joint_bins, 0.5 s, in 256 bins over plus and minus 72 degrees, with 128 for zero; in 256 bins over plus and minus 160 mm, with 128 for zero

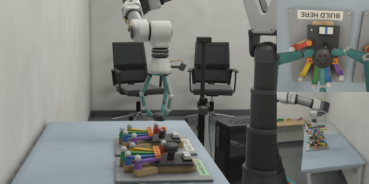R joints 67 44 -91 92 -108 74 -147, 487 -171 126, 0 0 -100, 96 29 0, 41, tips 0 -28 198, 23 13 199, -23 13 199. Torso joints 532. Base. Camera 1692 800 458, -74 -66 -16, -66 75 0

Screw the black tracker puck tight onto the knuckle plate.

128 127 128 128 128 127 128 38 128 128 128 127 129 127 128 127 127 128 128 128 128
